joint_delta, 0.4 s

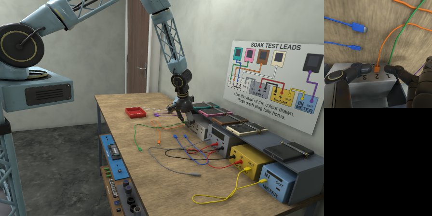R joints 17 51 -5 105 61 15 -148, 744 -218 56, 31 5 -95, 32 93 15, 28, tips 0 -26 158, 30 125 157, 0 25 160, -30 124 157. Torso joints 621. Base. Camera -140 -821 489, 71 63 -32, 68 -73 7

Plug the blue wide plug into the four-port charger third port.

R554473525523451516417499t500499501i500500500m500500500r500500500 B500500500
